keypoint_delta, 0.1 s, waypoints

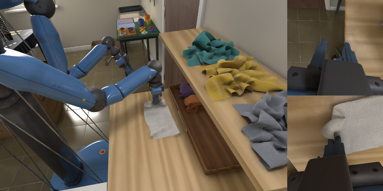R 22 614 661, 0 100 -2, 19 -1 -98, 4. L -122 528 869, 47 88 -1, -2 0 -100, 37. Base. Camera 668, -5 65 76, 100 8 0

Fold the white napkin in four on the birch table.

R500493493502501504503500495 L500501499499500501500499501 B500500500
